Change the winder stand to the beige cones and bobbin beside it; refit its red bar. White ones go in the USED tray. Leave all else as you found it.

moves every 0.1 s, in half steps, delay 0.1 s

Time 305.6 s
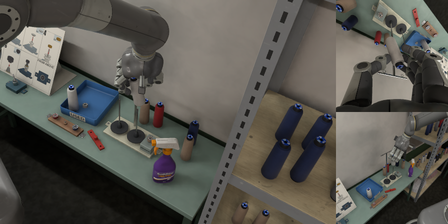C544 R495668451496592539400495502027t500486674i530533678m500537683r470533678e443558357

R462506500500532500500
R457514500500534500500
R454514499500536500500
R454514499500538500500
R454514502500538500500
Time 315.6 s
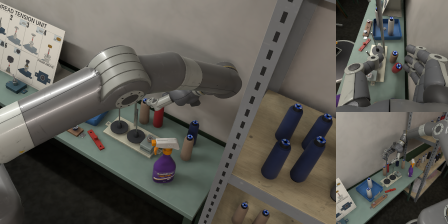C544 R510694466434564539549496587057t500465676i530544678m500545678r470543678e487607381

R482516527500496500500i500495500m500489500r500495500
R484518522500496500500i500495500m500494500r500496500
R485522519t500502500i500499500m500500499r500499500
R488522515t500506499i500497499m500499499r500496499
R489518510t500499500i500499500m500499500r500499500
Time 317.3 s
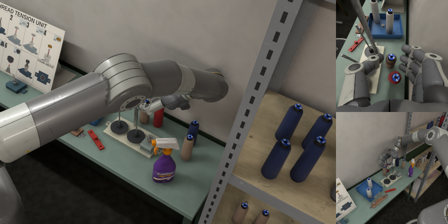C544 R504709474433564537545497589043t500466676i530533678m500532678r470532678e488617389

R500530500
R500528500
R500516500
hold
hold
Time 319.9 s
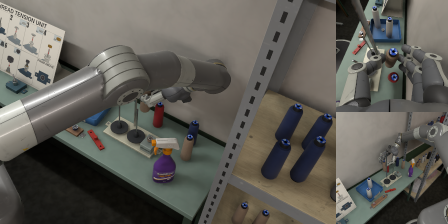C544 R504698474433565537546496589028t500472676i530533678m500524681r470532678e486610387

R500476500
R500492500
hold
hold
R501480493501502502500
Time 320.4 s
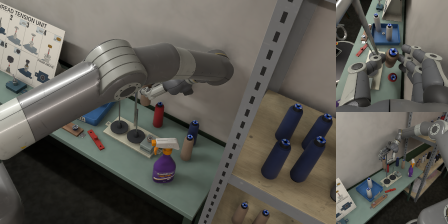C544 R504691474433565537545497589028t500472676i530533678m500524681r470532678e485607386

R505462484502508499500
R512460467504516498500
R515468451504524498500
R517472442502532499500
R513470439501536497500
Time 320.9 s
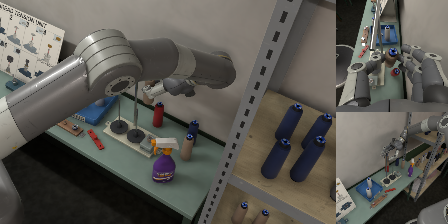C544 R507683466440564548558494581028t500472676i530533678m500524681r470532678e482596378

R505472441501536497500
R498474445502536499500
R496476448500536500500
R492478450498536501500
R489478452500536500500
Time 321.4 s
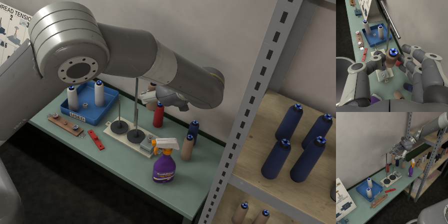C544 R508676451461564566583493556028t500472676i530533678m500524681r470532678e470576361

R490480454500536500500
R487482462500536500500
R484486474500536500500
R481492490498536501500
R480496501498536501500
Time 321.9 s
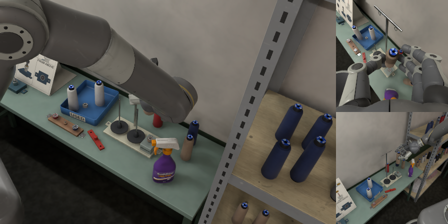C544 R505671441487564575597493523028t500472676i530533678m500524681r470532678e451562354

R477500512500536500500
R473504518500538500500
R472504524500538500500
R473504523500536500500
R477504521499532498500
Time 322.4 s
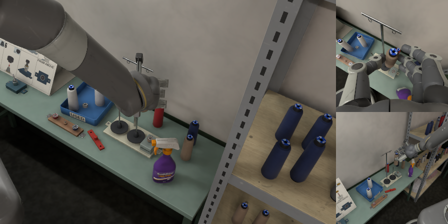C544 R499672446514565575599493488028t500472676i530533678m500524681r470532678e435555356

R478504518499530498500
R481502515500526500500
R486500512500518500500
R494500505500510500500
R499500503
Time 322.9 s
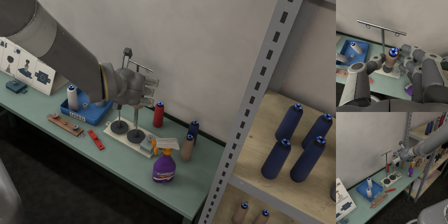C544 R495673450531565570594492466028t500472676i530533678m500524681r470532678e426553358

hold
hold
hold
R500500500502502499500
hold
hold
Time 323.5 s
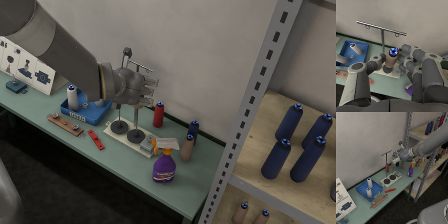C544 R495673450532564570593492464028t500472676i530533678m500524681r470532678e426553359

R500512500
R500526500
R500532500e524510517
R500532500
R497538499
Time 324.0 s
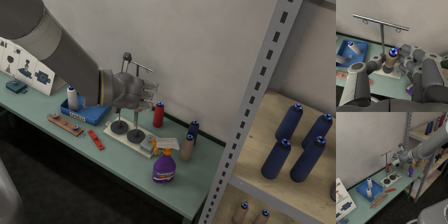C544 R495678450532564570593492464028t500472676i530533678m500524681r470532678e430554361

R499548498
R500552500
R500552500
R500552500
R500552500
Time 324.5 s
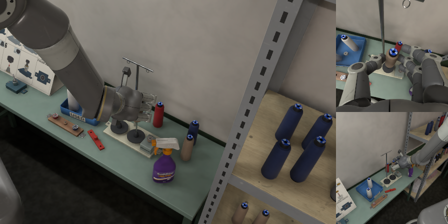C544 R495691450532564570593492464028t500472676i530533678m500524681r470532678e441559367

R500548500
R499544498
R499536498
R500530500
R500526500e527520509
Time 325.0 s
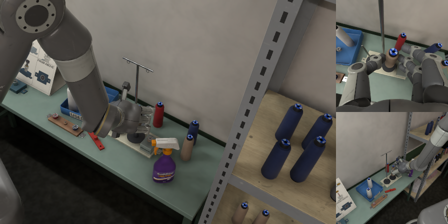C544 R495704450532564570593492464028t500472676i530533678m500524681r470532678e451566375

R499526498
R499524498
R498522501
R500514500
hold
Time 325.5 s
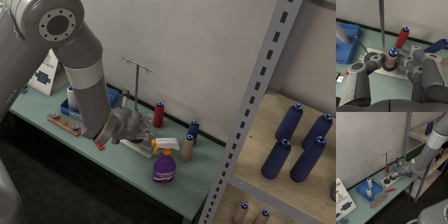C544 R494711450532564570593492464028t500472676i530533678m500524681r470532678e457571378

hold
hold
Rt500499500m500493498
Rm500498499
Ri500501500m500501500r500501500
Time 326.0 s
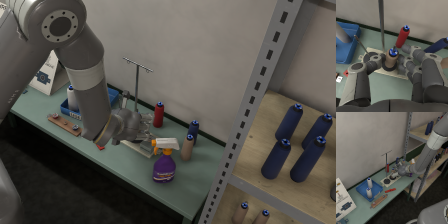C544 R495711450532564570593492464029t500472676i530533678m500524681r470532678e458572378

Rt500499500i500503500m500503500r500503500
Rt500498500i500504500m500504500r500504500
Rt500496500i500505500m500504500r500505500
Rt500493500i500505500m500511498r500505500
Ri500501500r500501500
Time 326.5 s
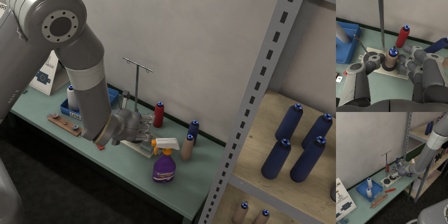C544 R495711450532564570593492464037t500468676i530537678m500529681r470537678e458572379

Ri500498500m500506498r500498500
Ri500497500m500501499r500497500
hold
hold
R495478491i500499500
R493456481500498500500
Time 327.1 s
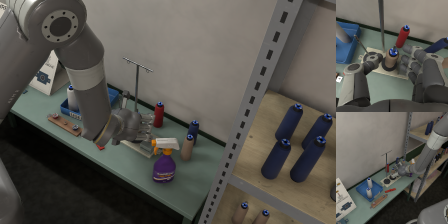C544 R495711450532564570593492464049t500463676i530536678m500536679r470535678e458572379

R492438472499496498500
R494432471498492496500
R501440475495486494500
R508450480491480491500
R514456484487476489500
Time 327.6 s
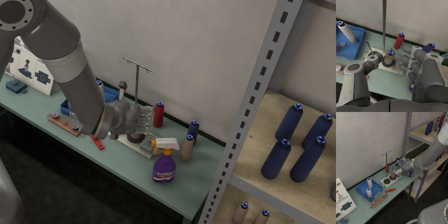C544 R493696443530565570595489470049t500463676i530535678m500536678r470535678e444560367

R519456484485474488500
R518458482485472488500
R518458482486470487500
R514462484486472487500
R511466487487476489500
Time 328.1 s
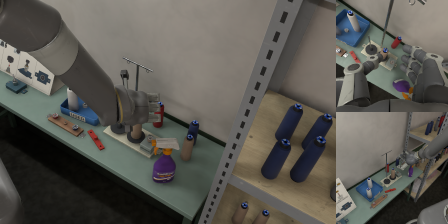C544 R497684438521571568597475497049t500463676i530535678m500536678r470535678e434555359

R511472490491482491500
R507482492493486495500
R504490495
hold
hold
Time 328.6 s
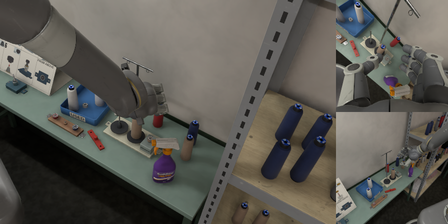C544 R500678436516575565594468514049t500463676i530535678m500536678r470535678e430554357

hold
Rt500497501i500505501m500502500r500505501
Rt500485505i500521503m500515504r500521503
Rt500464505i500551500m500535504r500551500
Rt500451500i500574484m500545500r500574484
Rt500459496i500564477m500538496r500564476
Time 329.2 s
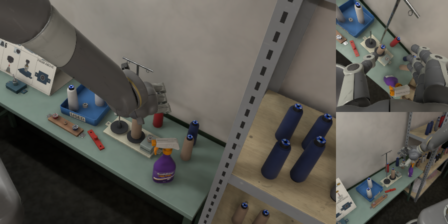C544 R500677436516575565594469514096t500441682i530572681m500560683r470572682e430554357

Ri500531484m500522495r500531484
Rt500489496i500515489r500514490
Ri500505496r500508494
Ri500509492
R503500501498496496500t500507499i500504496m500492500
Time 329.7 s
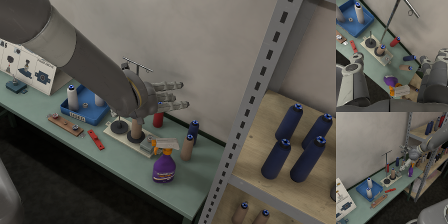C544 R500677436516575565594469514152t500408677i530622660m500590678r470624658e430554357

R508496503495490494500t500511499i500502498m500488500
R516492505491482491500t500510499m500489500
R522492507487476489500t500509499m500490499
R524492508485472488500t500508500m500489500
R526492507484470486500t500507500m500489500
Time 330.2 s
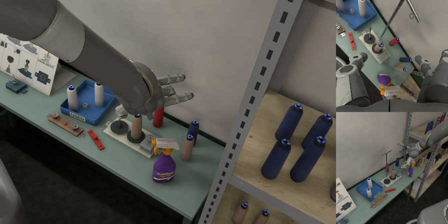C544 R503676437512579561588463531129t500422676i530625657m500574678r470625657e432554358

R525492505485470485500t500506500m500488500
R525492505485472485500t500507500m500489500
R523496506484472486500t500507500m500489500
R525498505484470486500t500508500m500488500
R525498505486470487500t500509500m500488500
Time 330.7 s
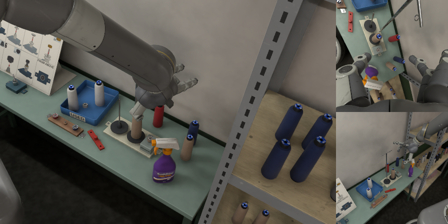C544 R510675438507586551569459559102t500431676i530625657m500556678r470625657e436556361

R524500503486472487500t500509500m500488500
R524500503485472485500t500509500m500488500
R524502503484470486500t500509500m500490500
R525504501484470486500t500510500m500495500
R524508499485472485500t500509500m500496500
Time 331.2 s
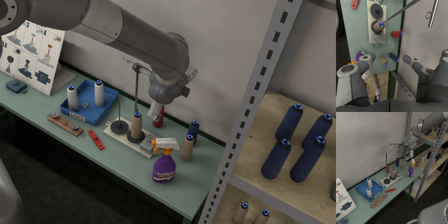C544 R517675439505591540543462582072t500444677i530625657m500539678r470625657e442559365

R522508500485472485500t500511500m500498500
R522508500485470485500t500511500
R523508501485470483500t500500499m500498499
R522510500484470486500t500504499i500497502m500491498r500498502
R522510500484472486500t500504499i500499500m500500499r500499500
